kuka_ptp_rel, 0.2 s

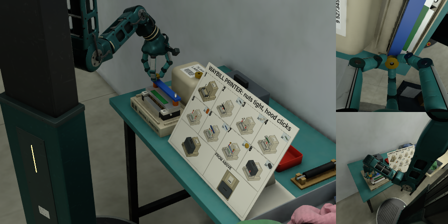R joints -5 -9 112 -25 -72 -141, 381 -17 133, -1 0 -100, -83 55 1, 24, tips 0 -20 152, 18 10 152, -17 10 152. Torso joints 828. Base. Camera -843 -955 994, 68 49 -55, 59 -81 0

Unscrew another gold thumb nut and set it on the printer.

PTP_REL {A1 3.66, A2 -1.13, A3 0.99, A4 10.72, A5 5.23, A6 -17.61}
GRIP(24.4)
SET_thumb({thumb_x 0.0, thumb_y -6.1, thumb_z 2.0})
SET_index({index_x 8.0, index_y 4.0, index_z 3.5})
SET_middle({middle_x -8.0, middle_y 4.0, middle_z 3.5})
